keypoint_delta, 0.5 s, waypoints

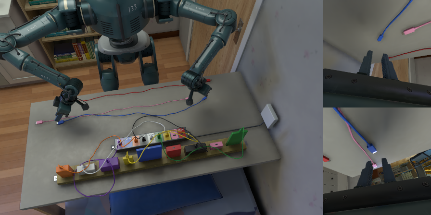R -482 993 576, -56 80 -21, 15 -15 -98, 23. L 202 964 702, 41 85 34, -76 11 65, 23. Base. Camera 1052, 0 85 53, 100 0 0

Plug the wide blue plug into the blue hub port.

R512532506468471487486484491 L497566495537461534528470523 B500500500
